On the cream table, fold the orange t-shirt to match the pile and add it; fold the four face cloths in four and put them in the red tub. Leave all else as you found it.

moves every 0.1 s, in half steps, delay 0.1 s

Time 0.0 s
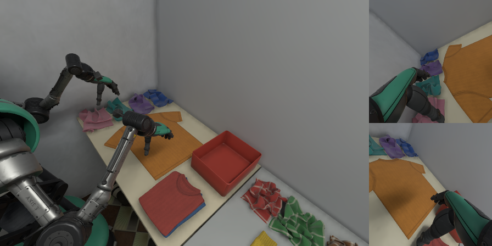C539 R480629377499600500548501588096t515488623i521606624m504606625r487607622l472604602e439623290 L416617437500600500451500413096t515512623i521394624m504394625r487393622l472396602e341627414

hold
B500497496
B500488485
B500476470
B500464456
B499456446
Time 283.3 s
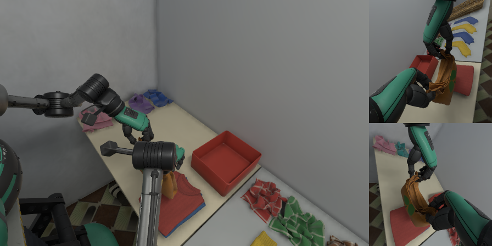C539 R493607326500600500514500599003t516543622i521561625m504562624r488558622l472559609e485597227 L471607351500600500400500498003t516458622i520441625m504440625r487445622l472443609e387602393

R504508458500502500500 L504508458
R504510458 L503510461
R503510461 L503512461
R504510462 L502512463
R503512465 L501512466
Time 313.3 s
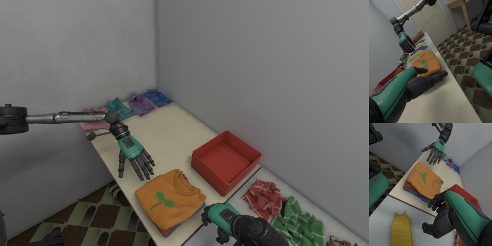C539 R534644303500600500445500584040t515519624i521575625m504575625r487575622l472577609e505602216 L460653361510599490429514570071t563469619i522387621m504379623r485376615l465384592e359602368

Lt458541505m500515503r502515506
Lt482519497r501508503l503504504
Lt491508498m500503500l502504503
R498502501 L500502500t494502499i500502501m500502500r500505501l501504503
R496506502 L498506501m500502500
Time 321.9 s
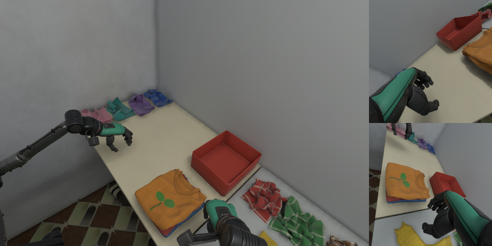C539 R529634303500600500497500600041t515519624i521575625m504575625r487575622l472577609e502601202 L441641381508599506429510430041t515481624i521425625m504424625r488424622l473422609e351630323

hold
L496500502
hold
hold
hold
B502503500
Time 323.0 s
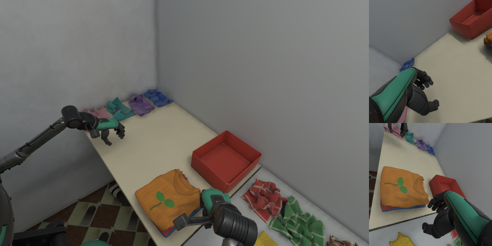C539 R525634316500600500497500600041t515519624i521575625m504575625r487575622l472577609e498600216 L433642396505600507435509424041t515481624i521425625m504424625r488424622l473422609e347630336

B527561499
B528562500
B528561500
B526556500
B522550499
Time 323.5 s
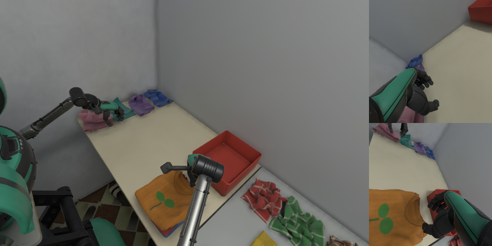C539 R515634349500600500497500600041t515519624i521575625m504575625r487575622l472577609e488600248 L423642428506600507435509425041t515481624i521425625m504424625r488424622l473422609e337630368

B518540499
B513529500
B507516500
hold
hold
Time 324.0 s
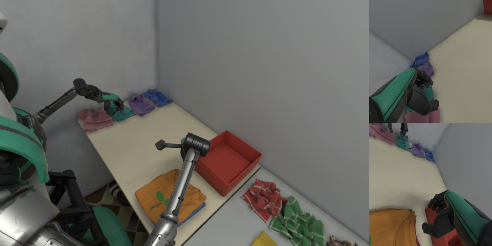C539 R511634362500600499497501600041t515519624i521575625m504575625r487575622l472577609e484600261 L419642442506600506435509425041t515481624i521425625m504424625r488424622l473422609e333630381

hold
hold
hold
L492504506m500501500
L485508505498500501500m499500500r500501500l500501500
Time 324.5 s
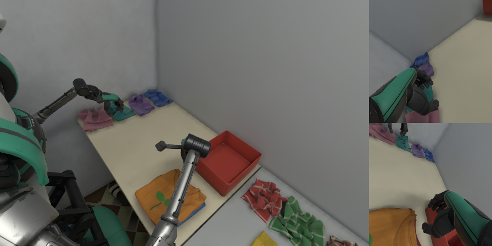C539 R511634362500600500497500600041t515519624i521575625m504575625r487575622l472577609e484600261 L419642441506600507435509425041t515481624i521425625m504425625r488424622l473422609e333630381

L470514508497502504500t500496500i500502500m500501500
L460520513496502504500t500499500i500501500m500502500r500502500l500501500
L451528518496502504500t500495500i500503500l500501500
L447532520493502504500t499500500i500501500l500501500
L449534519493502504500t500497500i500502500r500501500l500501500
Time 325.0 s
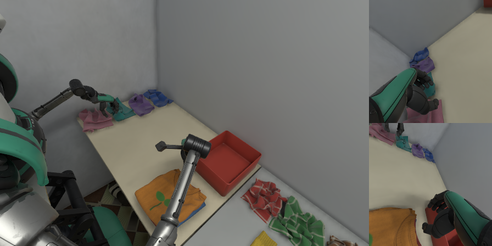C539 R511634361500600500497500600041t515519624i521575625m504575625r487575622l472577609e484600261 L409648444503600503433504426035t515478624i521428625m504427625r488426622l473424609e326627379

L453534517496502504500t500501500i500499500m500501500l500501500
L462534512497502504500
L469534509i500499500
L479534504498500501500
L487534500
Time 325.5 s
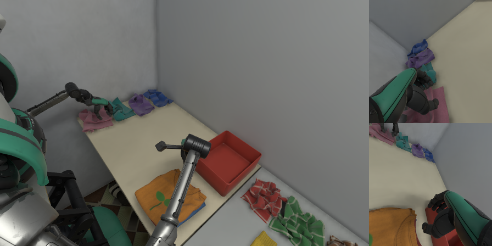C539 R511634361500600500497500600041t515519624i521575625m504575625r487575622l472577609e484600261 L400657447500600500432500426036t515479624i521427625m504428625r488427622l473424609e320625376

L493534499
L493534499
L495534498
L495530498
L497524499
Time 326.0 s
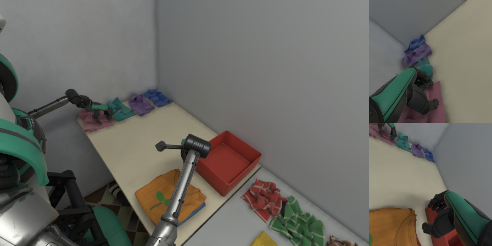C539 R511634361500600500497500600041t515519624i521575625m504575625r487575622l472577609e484600261 L398665447500600500433500426036t515479624i521427625m504428625r488427622l473424609e319625373

L497516499
hold
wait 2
L500500500
L500502500
L500504500
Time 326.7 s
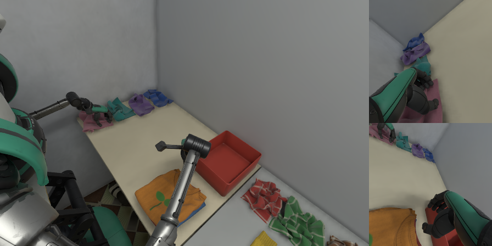C539 R511634361500600500497500600041t515519624i521575625m504575625r487575622l472577609e484600261 L398668447500600500432500426036t515479624i521427625m504428625r488427622l473424609e319625373

L500504500
L500504500
hold
L500504500
hold
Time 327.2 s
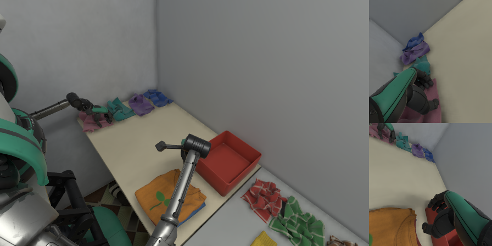C539 R511634361500600500497500600041t515519624i521575625m504575625r487575622l472577609e484600261 L398669447500600500432500426036t515479624i521427625m504428625r488427622l473424609e319625372

L500504500
Lr499501500
L500504500
hold
hold
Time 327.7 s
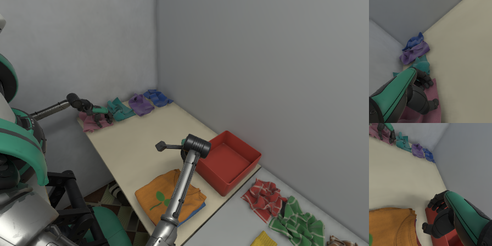C539 R511634361500600500497500600041t515519624i521575625m504575625r487575622l472577609e484600261 L398669447500600500432500426036t515479624i521427625m504428625r487428621l473424609e319625372

L498500501r500500499
hold
L500500500
L503502496r500499500
L506502490r500499501
L513502482500502500500
L520502472
L525502465
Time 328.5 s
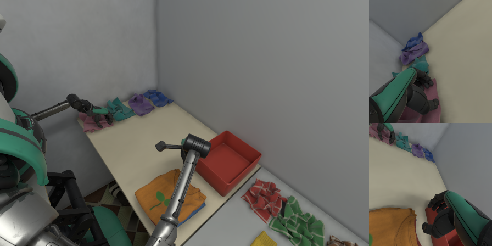C539 R511634361500600500497500600041t515519624i521575625m504575625r487575622l472577609e484600261 L400669445500600500432500427036t515479624i521427625m504428625r487427621l473424609e320626371

L530504461498502501500r501500500
L534504456
L537502453
L538504450500502500500i500501500m500499500
L538504450500504500500r500500501
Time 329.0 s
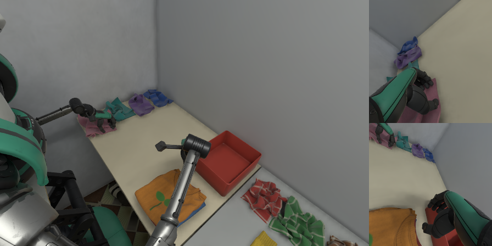C539 R511634361500600500497500600041t515519624i521575625m504575625r487575622l472577609e484600261 L408669434500600500431500427036t515479624i521427625m504428625r488427621l473424609e324627365

L537504453
L536504455498504501500
L537504457
L537504457498504501500r500499500
L537504457i501499500
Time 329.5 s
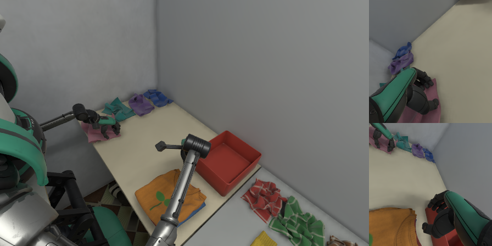C539 R511634361500600500497500600041t515519624i521575625m504575625r487575622l472577609e484600261 L417669423500600501429500429036t515479624i521428625m504427625r488427622l473424609e328629361

L537504457497504499500t500501501m500500501
L539504456497504499500
L539504456498504501500
L538504454498504501500
L537504457498506501500
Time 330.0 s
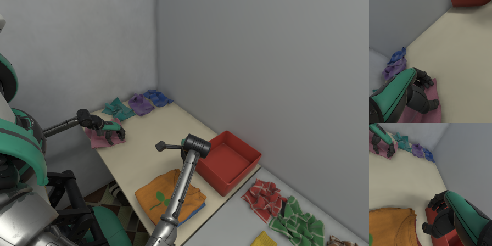C539 R511634361500600500497500600041t515519624i521575625m504575625r487575622l472577609e484600261 L426669413500600500427500431037t515479625i522427625m504428626r488427622l473424609e334630357

L537504457t501500499
L538504459498506501500i499500500
L540504460498506501500
L545504464498508501500m500499500
L549504469497508499500
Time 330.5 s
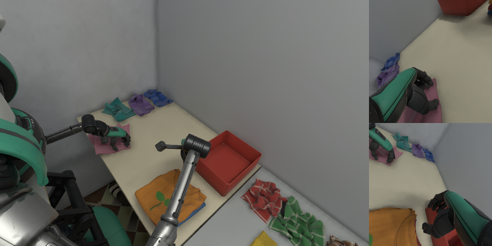C539 R511634361500600500497500600041t515519624i521575625m504575625r487575622l472577609e484600261 L435669403500600500424500435037t515479624i521427625m504428626r488427622l473424609e340632354

L553504476500508500500
L551504481500506500500i500500501m500499500
L547504488498506501500
L543504497
L539504503i501499500
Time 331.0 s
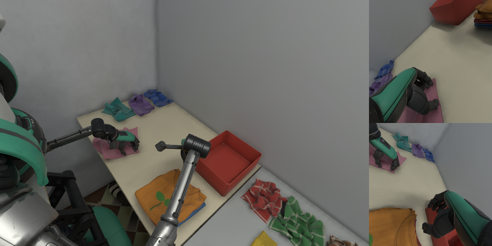C539 R511634361500600500497500600041t515519624i521575625m504575625r487575622l472577609e484600261 L448669398500600500421500439037t515479624i520428626m504427625r488427621l473424609e350633356

L538504508500502500500
L537504511
L535504512r500498501
L530504512497502499500
L522504509
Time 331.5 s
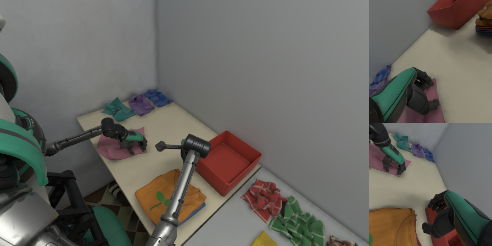C539 R511634361500600500497500600041t515519624i521575625m504575625r487575622l472577609e484600261 L457669400500600501420500440037t515479624i521428626m504427625r488427622l473424609e358633359

L514504506r499498500
L506504504
Li500499499
L501504502
Lr500497501
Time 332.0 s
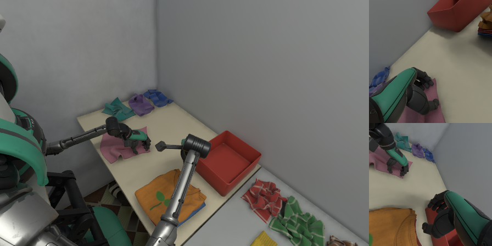C539 R511634361500600500497500600041t515519624i521575625m504575625r487575622l472577609e484600261 L459669401500600500419500441037t515479624i521428625m504427625r487427621l473424609e360633360

hold
L501500502t500497500m500501500r500504501l500505500
R500500504500502500500 L500492504500502500500t500492499i500503500m500502499r500505500e499502516
R499500507500506500500 L501480506500504500500t500488498i499505500m500503499e495502531
R496500511500508500500 L500468509500504500500t500491499m500503500r500503500l500503500e496502547
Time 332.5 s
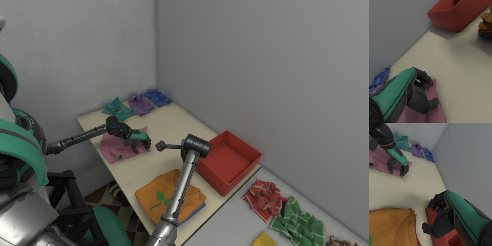C539 R511634362500600500499500600041t515519624i521575625m504575625r487575622l472577609e484601261 L460667402500600500419500442028t516472623i521430625m504429625r487431622l473429609e360634362

R493498513500510500500 L502462513500506500500t499506501i500498501m500498501r500496500l500496500e497500553
R491500513500510500500 L501464515500506500500e498500559
R487500518502512499500 L501468520498508501500e497496562
R479502521500514500500 L498474528498510501500i500499500e494494568
R468504529500518500500 L497478539500512500500e489488577
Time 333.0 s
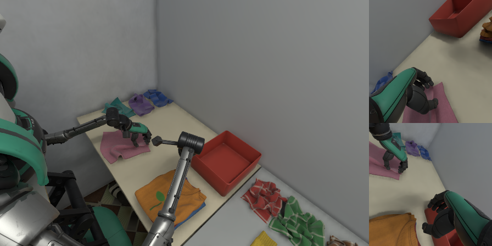C539 R508635366500600500509500600041t515519624i521575625m504575625r487575622l472577609e483602263 L460659406500600500415500447035t514478624i521428626m504427625r487428622l473425609e359633377

R458510537500522500500 L493482553500514500500e487486573
R449512546500524500500 L490482565500518500500
R444516548500526500500 L489484572500520500500
R440516550500526500500 L490486574500520500500
R438518551500528500500 L489486572499520498500
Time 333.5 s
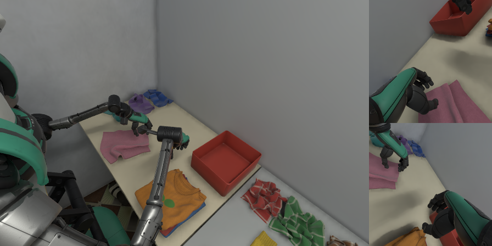C539 R496638376500600500530500595041t515519624i521575625m504575625r487575622l472577609e480609271 L458655422499600500408500461036t514478624i521428626m504427625r487427622l473425609e356629393

R440518550500528500500 L488488566499518498500
R444520546499528498500 L488492557500516500500
R449522541499526498500 L490498547500514500500
R453524537500526500500 L492500538500514500500
R455526536500528500500t501502500m500499500r500499500l500499500 L493504530500514500500
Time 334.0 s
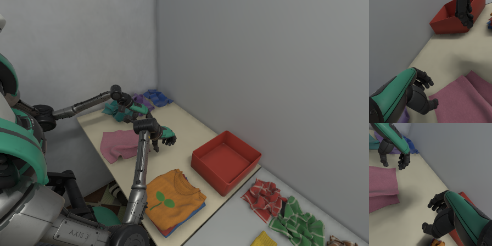C539 R483643388500600500552500585041t515519624i521575625m504575625r487575622l472577609e473617284 L455654435500600500403500474036t514478624i521428626m504427625r487427622l473425609e355625402

R455532536500532500500t501507499i500497500m500498500 L494506528500514500500
R455534536500532500500t500501500i500500501m500499500r500498500l500498500 L494508528500512500500m500501500
R458536532500532500500t500507499i500497500m500498500 L493510526500512500500
R461532530501528497500t500498501i500499500m500498500r500498500l500498500 L493508521499510498500i500501500l500501500
R466530526499526498500t500503500i500497500 L494508519500510500500
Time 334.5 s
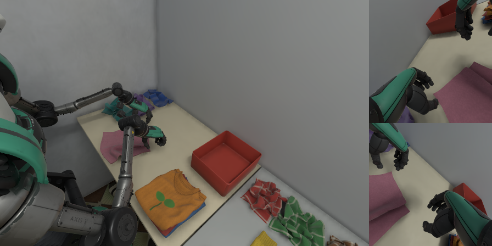C539 R472652396500600500573500568033t515525624i521572625m504573625r487573622l472575609e463623296 L454656442500600500401500485035t514478624i521428626m504428625r487427622l473425609e355623406

R472524521500520500500t500497501i500499500 L496508513500508500500
R482518513500514500500 L498506510
R490510507500508500500 L500504504500502500500
R496504502
R498500501
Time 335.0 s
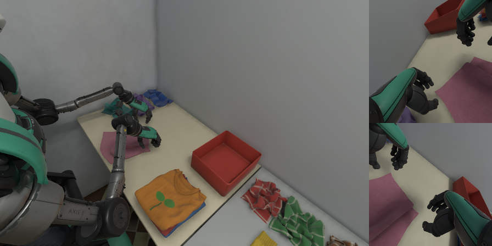C539 R468656400500600500581500559034t515522625i521571625m504572625r488572622l472574609e458625301 L453657444500600500401500489035t514478624i521429626m504428625r487427622l473426609e355622407

hold
hold
R498504505500496500500 L501504497500508500500
R495510512500492500500 L502508495498516501500
R490518521499486503500 L505514493499526503500
R487522524497484504500 L507518492500530504500
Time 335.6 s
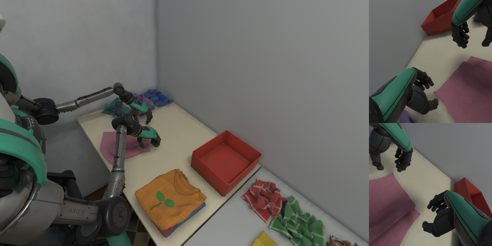C539 R467658402499600499577501563034t515522625i521571625m504572625r488572622l472574609e458624302 L454659443499600500400499499035t514478624i521429626m504428625r487427622l473426609e356621408

R489524523497484504500 L507520492500528504500
R493524517498488501500 L505520493499522503500
R494524510 L502520495500512500500
R497522504 L502520495
R498522501 L501520497
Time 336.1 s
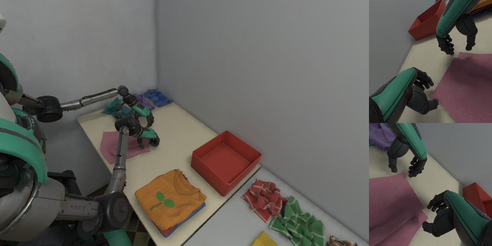C539 R465664406498600498572503570034t515522625i521571625m504572625r488572622l472574609e457624305 L455664442497600500401497515035t514478624i521429626m504428625r487427622l473426609e359620410

R500520500 L502518499500500500500
R500516500 L500516500
R500512500 L500510500
Re506498499
hold
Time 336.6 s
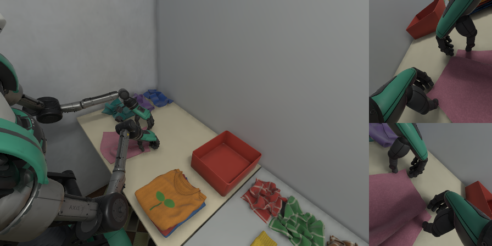C539 R465668406498600498572503569034t515522625i521571625m504572625r488572622l472574609e457624304 L455668442497600500401497515035t514478624i521429626m504428625r487427622l473426609e359621409

hold
L500500500
hold
R500500500
R500504500 L500502500
R499506498 L500504500
R499506498 L499506498
R500506500 L499506498
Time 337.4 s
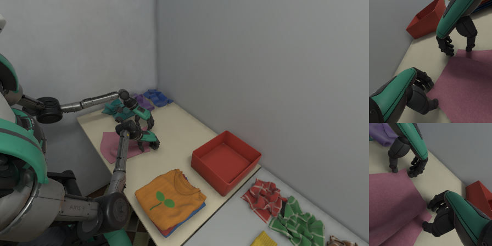C539 R465669406498600498572503569034t515522625i521571625m504572625r488572622l472574609e457624304 L455668442497600500401497515035t514478624i521429626m504428625r487427622l473426609e359621409

R500506500 L498506501
R500506500 L498506501
R499506498 L500506500
L500506500
L500506500t501500500
